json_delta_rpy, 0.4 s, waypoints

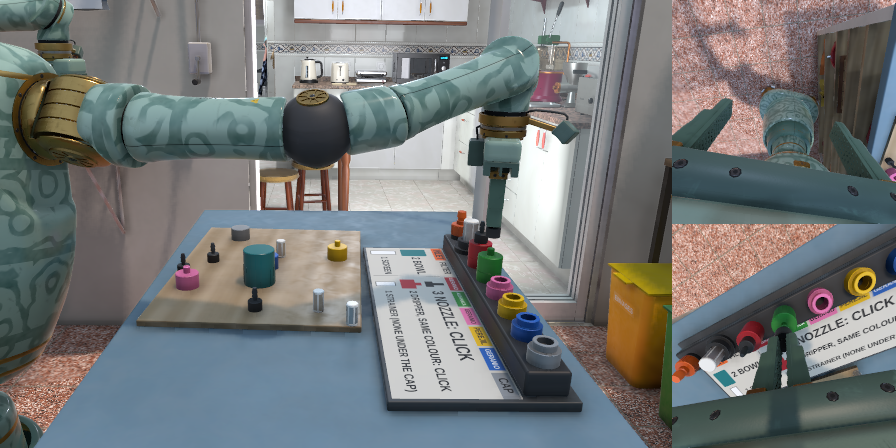R 314 -764 146, 1 0 -100, -100 -9 -1, 8. L 440 130 231, 0 0 -100, 0 -100 0, 110. Base. Camera -536 -800 384, 91 30 -30, 32 -95 1

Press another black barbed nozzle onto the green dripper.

{"right": {"position": {"x": 0.7, "y": -0.1, "z": -10.3}, "grip": 0.00}, "left": {"position": {"x": 0.0, "y": -0.1, "z": -0.1}}}
